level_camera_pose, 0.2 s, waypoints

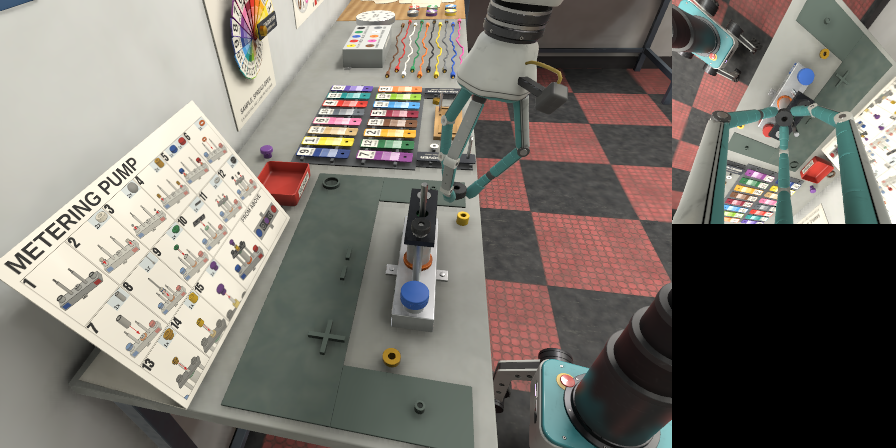R 144 339 444, -14 99 2, -98 -14 17, 23, tips 0 -17 199, 16 9 199, -16 9 199. Base. Camera 550, -5 66 75, 100 7 0
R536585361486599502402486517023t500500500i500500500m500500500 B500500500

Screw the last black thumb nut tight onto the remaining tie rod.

R532581374486599502402486516008t500505499i493496498m506496498
